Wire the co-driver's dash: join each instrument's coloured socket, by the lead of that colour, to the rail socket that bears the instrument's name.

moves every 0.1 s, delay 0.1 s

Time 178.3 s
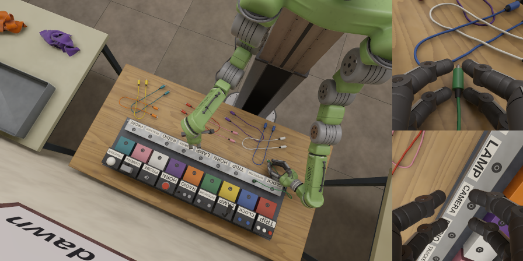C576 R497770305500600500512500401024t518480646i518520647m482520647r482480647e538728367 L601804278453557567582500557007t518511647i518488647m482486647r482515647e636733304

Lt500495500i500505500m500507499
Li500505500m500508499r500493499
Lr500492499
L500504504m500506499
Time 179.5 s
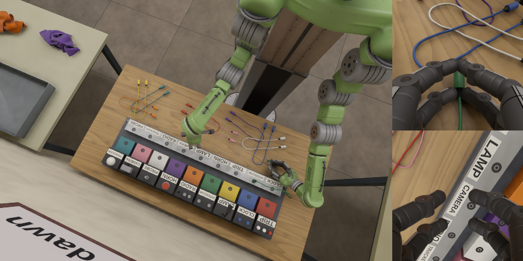C576 R497770305500600500512500401024t518480646i518520647m482520647r482480647e538728367 L601804278453557568582500557000t518505647i518493648m482493647r482512647e636733304

Lt500472482i500539472m500537474r500460474
Li500539471m500537473r500460474
hold
L500499503
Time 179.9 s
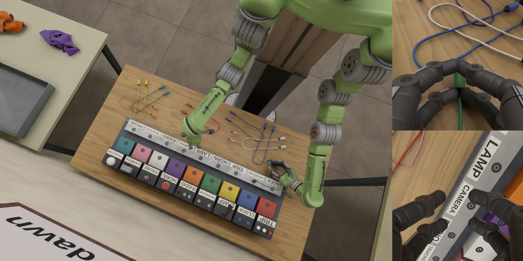C576 R497770305500600500512500401024t518480646i518520647m482520647r482480647e538728367 L601804278453557568582500557000t518504646i518494647m482493646r482511647e636733304

L500493503
L499486502499500499500
L499481502495501497500
L498480504491501494500
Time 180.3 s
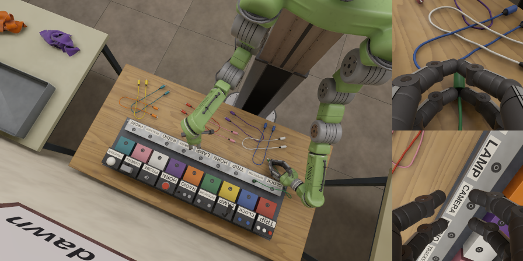C576 R497770304500600500511500401024t518480646i518520647m482520647r482480647e538728367 L601802279453557567582500557000t518504646i518494647m482493646r482511647e636732306

L497479505488500491500
L497479505486500490500
L498479505486500491500
L498481504488501492500
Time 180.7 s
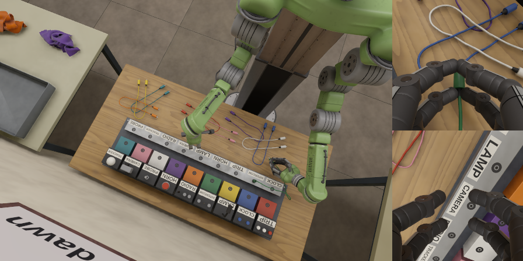C576 R497770305500600500511500401024t518480646i518520647m482520647r482480647e538728367 L600794280461572557582500557000t518504646i518494647m482493646r482511647e635730318

L499488502
L500496501498500498500
Le499489497
hold
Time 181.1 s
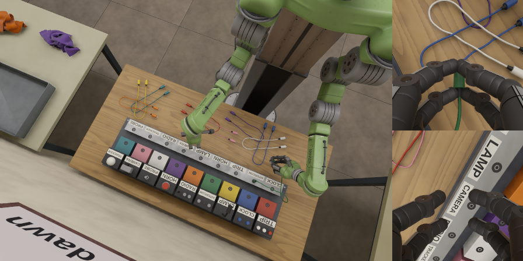C576 R497770305500600500512500401024t518480646i518520647m482520647r482480647e538728367 L600789280467581548582500557000t518504646i518494647m482493646r482511647e635729325

Le499490496
Re500501500 Le500491497
L500499501
hold
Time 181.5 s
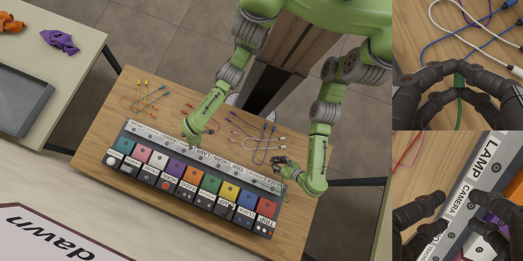C576 R497770305500600500512500401024t518480646i518520647m482520647r482480647e538728367 L600789280467581548582500557000t518504646i518494647m482493646r482511647e635727325

hold
hold
hold
hold
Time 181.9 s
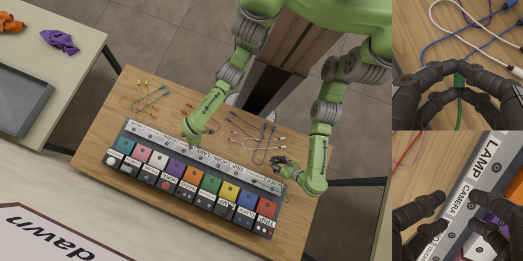C576 R497770305500600500512500401024t518480646i518520647m482520647r482480647e538728367 L600789280467581548582500557000t518504646i518494647m482493647r482511647e635726325

hold
hold
hold
hold
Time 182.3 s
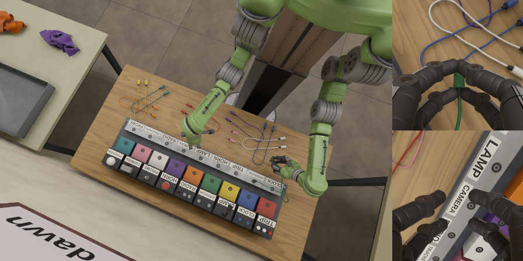C576 R497770305500600500512500401024t518480646i518520647m482520647r482480647e538728367 L600789280467581548582500557000t518504646i518494647m482493647r482511647e635726325

hold
L494488500496504498500
L487476500492508495500
L481467499489511494500
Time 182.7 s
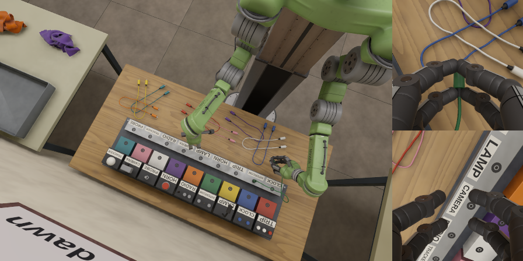C576 R497770304500600500512500401024t518480646i518520647m482520647r482480647e538728367 L599788280469582548583500555000t518504646i518494647m482493647r482511647e635725325

L478466499488512493500
L475467498487512494500e490492501
L470472497487512494500
L466479495487512495500
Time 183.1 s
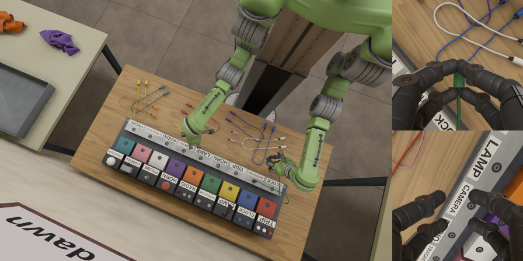C576 R497770305500600500512500401024t518480646i518520647m482520647r482480647e538728367 L591775279484592536591500541000t518504646i518494647m482493647r482511647e632720327

L463485493486512496500
L462492493486512497500
L461497494486512497500
L460500494485512498500e479507495
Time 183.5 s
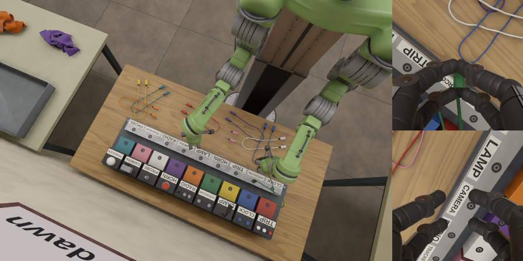C576 R497770305500600500512500401024t518480646i518520647m482520647r482480647e538728367 L576769276495598519597500525000t518504646i518494647m482493647r482511647e625720325

L460502493485512498500
L461502492485512499500
L462502492485512500500
L462503492484513501500
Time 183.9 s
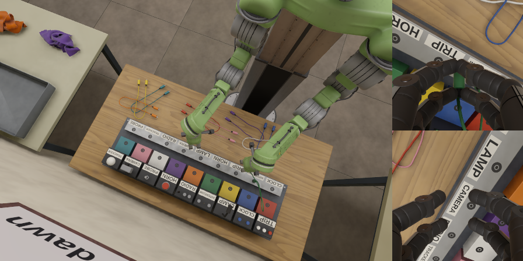C576 R497770305500600500512500401024t518480646i518520647m482520647r482480647e538728367 L560769272501600499600499508000t518504646i518494647m482493647r482511647e615723323

L462503492484513501500
L462503492485512502500
L463503491485512503500
L463505491485512503500
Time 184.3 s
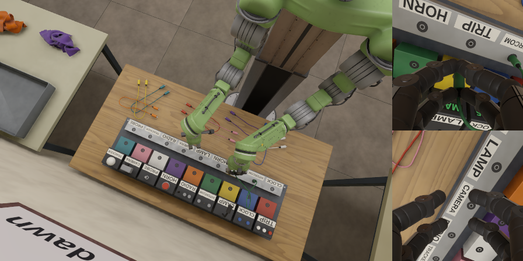C576 R497770305500600500512500401024t518480646i518520647m482520647r482480647e538728367 L543771268498598478599499490000t518504646i518494647m482493647r482511647e607727323

L464508491484512504500
L468513491485513505500
L473518492485513505500
L483523495487511505500
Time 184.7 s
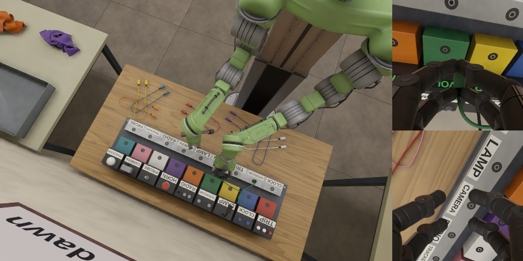C576 R497770305500600500512500401024t518480646i518520647m482520647r482480647e538728367 L527774264489591460596500473000t518504646i518494647m482493647r482511647e602730324

L493525497489509505500
L500521499493506503500
L502516499
L501508500
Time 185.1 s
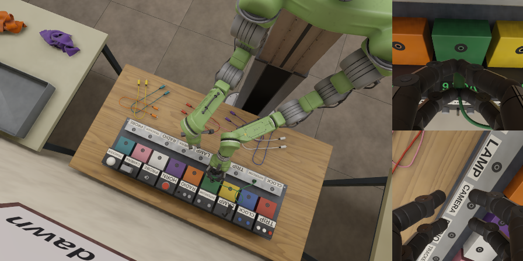C576 R497770305500600500512500401024t518480646i518520647m482520647r482480647e538728367 L522783262479583449592499461000t518504646i518494647m482493647r482511647e605735327

L501503500500500501500
hold
L502500500
hold
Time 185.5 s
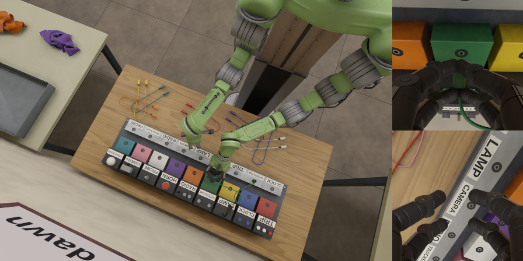C576 R497770305500600500512500401024t518480646i518520647m482520647r482480647e538728367 L522785262478583448592500460000t518504646i518494647m482493647r482511647e605736328

L502501500
L503506499
L503511498
L503512499
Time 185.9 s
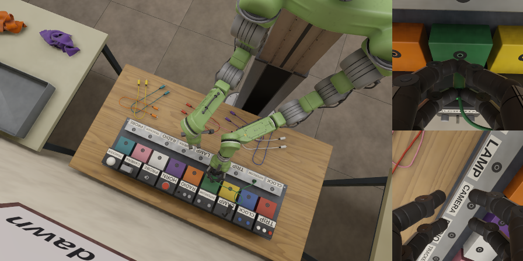C576 R497770305500600500512500401024t518480646i518520647m482520647r482480647e538728367 L522787261478583448592500460000t518504646i518494647m482493647r482511647e606736328

L501509500
L501508501
L501508501
hold
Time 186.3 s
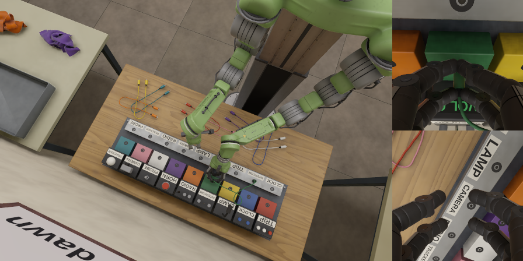C576 R497770305500600500512500401024t518480646i518520647m482520647r482480647e538728367 L522791261478583448592500460000t518504646i518494647m482493647r482511647e606737327

L502504501
hold
hold
hold
L502505501
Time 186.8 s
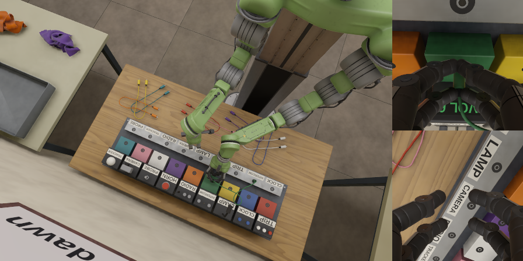C576 R497770305500600500512500401024t518480646i518520647m482520647r482480647e538728367 L522791261477582448592500460000t518504646i518494647m482493647r482511647e606737328

R501499500 L502507502
L502510502
L502513501
L502514501
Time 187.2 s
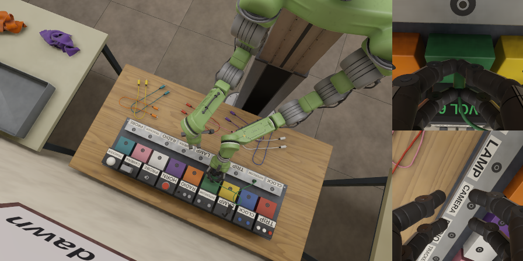C576 R497770305500600500512500401024t518480646i518520647m482520647r482480647e538728367 L522792261477582448592500460000t518504646i518494647m482493646r482511647e606737328

L502514501
L502514501
hold
L502509501
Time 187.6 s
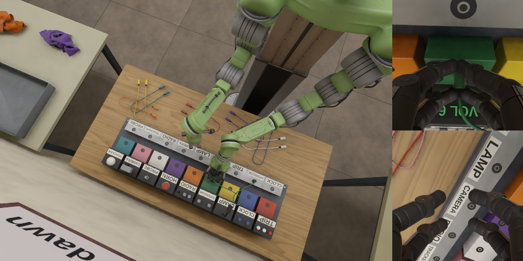C576 R497770305500600500512500401024t518480646i518520647m482520647r482480647e537728366 L522793261477581446592501461000t518504646i518494647m482493646r482511647e606737328

L502504501
L502501501
L502500501
L502499501
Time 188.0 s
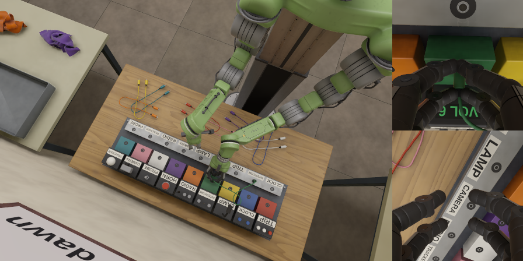C576 R497770304500600500512500401024t518480646i518520647m482520647r482480647e537728366 L522793261477582447592500460000t518504646i518494647m482493646r482511647e606737328

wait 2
Lt500477485i500535476m500534477r500464477
Lt500489492i500520487m500520488r500477488
Lt500504499i500500498m500501498r500495498
Lt500509501i500492500m500493500r500502500
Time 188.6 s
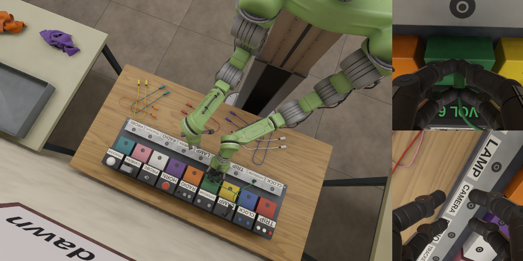C576 R497770305500600500511500401024t518480646i518520647m482520647r482480647e538728367 L522793261478583448592500460000t518504646i518494647m482493647r482511647e606737328

Lm500493500r500503500
Lt500505501m500494501r500503500
Lm500497500
Lm500499500
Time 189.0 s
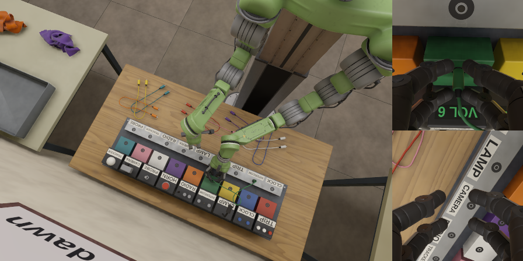C576 R497770305500600500512500401024t518480646i518520647m482520647r482480647e538728367 L522793261478583448592500460009t518513647i518488647m482487646r482513647e606737328

L503494504t500505500i500495500m500496500r500505500
L506484512t500507500i500493500m500494500r500506500
R508500501500500498500 L510473520m500495500
R520502503501500495500 L513465525
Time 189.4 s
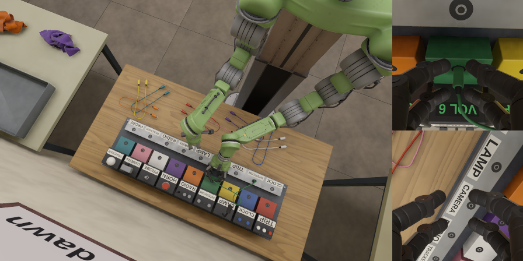C576 R497770304500600500512500401024t518480646i518520647m482520647r482480647e538728367 L523790263477583448592500460018t518517647i518483647m482483647r482517647e607737329

R532504504501499492500 L522465522501500499500
R541506503501499490500 L536471513504500498500
R546507501501499489500 L548480502506499497500
R549508498501499489500 L553488494508499497500e527504504
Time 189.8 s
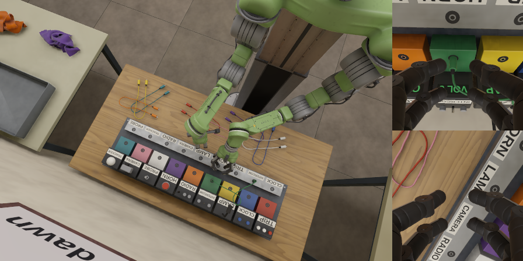C576 R508772306510599501512500401024t518480646i518520647m482520647r482480647e540726369 L532777271478584450592500460024t518520647i518480647m482480647r482520647e615738333

R550507496501499489500 L555494490508500496500
R550508496502499488500 L555497488508500496500
R549508495502499488500 L554496488508500496500
R549508494502499488500 L554496488509499496500
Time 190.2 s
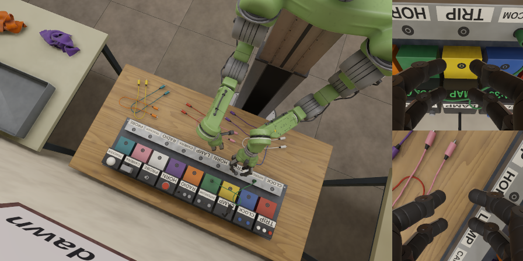C576 R529775304525597504514500401024t518480646i518520647m482520647r482480647e543725372 L554774268482590459592501460024t518520647i518480647m482480647r482520647e626739335

R549508494501499488500 L555497489509499495500
R549508496501499488500 L555497488508500495500
R549508498501500488500 L554497488508500496500
R550508500501500488500 L554497488508500496500
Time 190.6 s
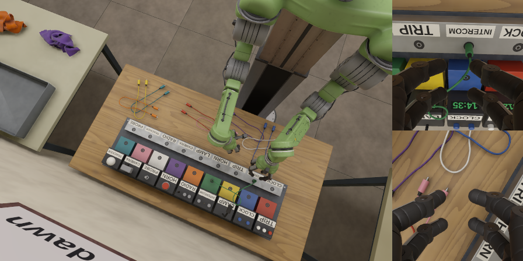C576 R549778302540591507515500401024t518480646i518520647m482520647r482480647e545725372 L576773264487595471592501460024t518520647i518480647m482480647r482520647e633737337

R549508504501499489500 L554497489508500496500
R549508507502499489500 L553496488508499496500
R548507510502499488500 L550497489508499495500
R548507512501499488500 L546497490508500495500
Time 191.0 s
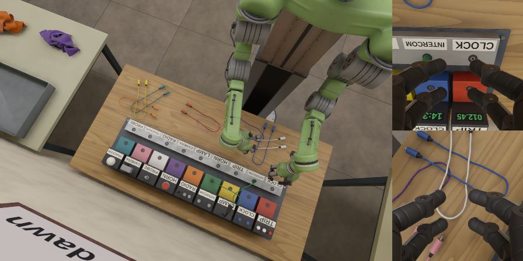C576 R570781303553584509516501401024t518480646i518520647m482520647r482480647e547727373 L598771259491598482592501460024t518520647i518480647m482480647r482520647e635735336

R548507513501499488500 L541497491508500496500
R547507513501500488500 L535497492508500496500
R546507513502500488500 L528497494507500496500
R546508513502499488500 L523497495506500496500
